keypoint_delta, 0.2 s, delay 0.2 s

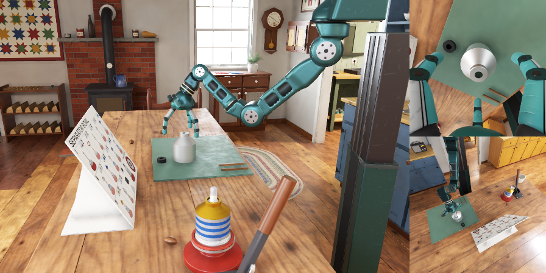R -85 388 1290, 0 100 0, 97 0 23, 139, tips 0 -78 153, 67 39 152, -67 39 152. Base. Camera 525, 0 31 95, 100 0 0

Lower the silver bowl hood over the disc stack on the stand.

R502553500534501508466500492t500513500i481490500m519489500 B500500500
